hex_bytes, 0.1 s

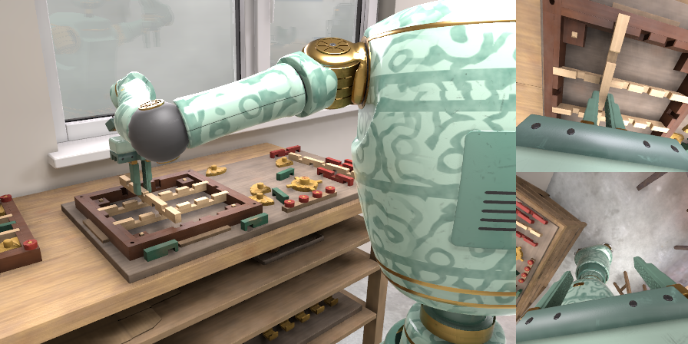R 540 134 1033, 1 100 0, 100 -1 -2, 110. L -260 358 923, 0 100 0, 78 0 62, 13. Base. Camera 438, 0 33 94, 100 1 0

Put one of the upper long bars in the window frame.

8008008008008008000008018008177FD81F80FFF7800800800
